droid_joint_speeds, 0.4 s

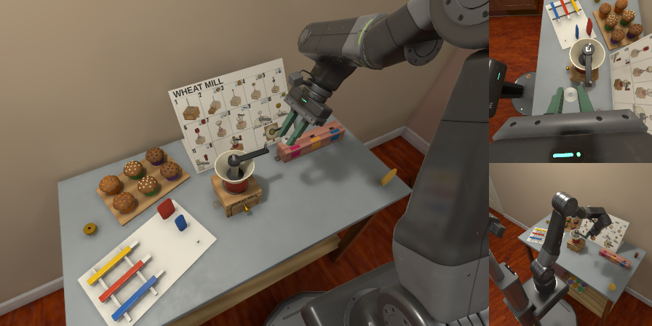R joints 7 34 82 32 77 62, 515 6 268, -10 53 -84, 98 18 0, 26. Torso joints 526. Base. Camera 116 281 764, 58 -22 -79, -38 -93 -1

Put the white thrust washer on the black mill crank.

[-0.50, 0.03, -0.14, 0.09, -0.15, 0.46, 1.00, 0.000, 0.000, 0.000, 0.000]
